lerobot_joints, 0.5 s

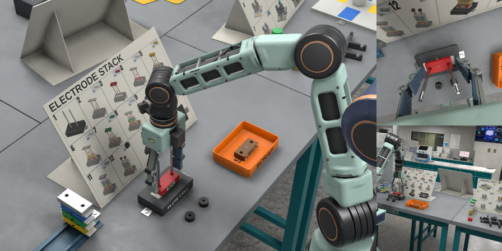R joints 33 24 49 105 -21 61 25, 481 53 74, 0 -1 -100, 0 -100 1, 88. Torso joints 255. Base. Camera -180 880 1182, 43 -61 -67, -81 -59 1
{"j1.pos": 32.7, "j2.pos": 24.5, "j3.pos": 49.5, "j4.pos": 104.8, "j5.pos": -21.4, "j6.pos": 60.8, "j7.pos": 25.2, "grip.pos": 64, "t1.pos": 255.4, "forward.pos": 0.0, "left.pos": 0.0, "turn_left.pos": 0.0}

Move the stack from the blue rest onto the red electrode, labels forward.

{"j1.pos": 36.0, "j2.pos": 18.6, "j3.pos": 54.2, "j4.pos": 93.7, "j5.pos": -15.7, "j6.pos": 75.8, "j7.pos": 19.9, "grip.pos": 64, "t1.pos": 255.1, "forward.pos": 0.0, "left.pos": 0.1, "turn_left.pos": 0.0}
